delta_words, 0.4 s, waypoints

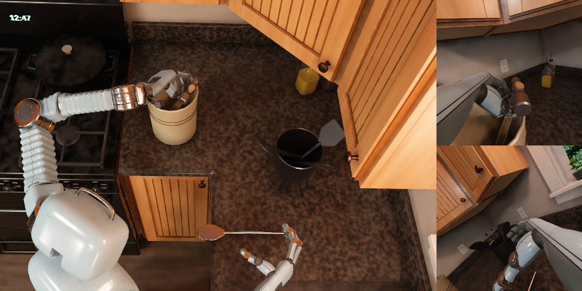R 170 1155 402, -46 27 84, 87 -4 49, 108, tips 16 23 126, 25 155 127, 7 155 127, -11 156 122, -28 156 103. L -66 1168 894, 48 87 -11, -35 7 -93, 17, tips 16 -73 127, 25 -106 127, 7 -106 128, -11 -99 123, -28 -103 106. Camera 1413, 3 86 52, 100 -4 0

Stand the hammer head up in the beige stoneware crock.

R near 1 L up 1 tipaway 0 open 11t499506501i500492500m500492500r500489500l500491500
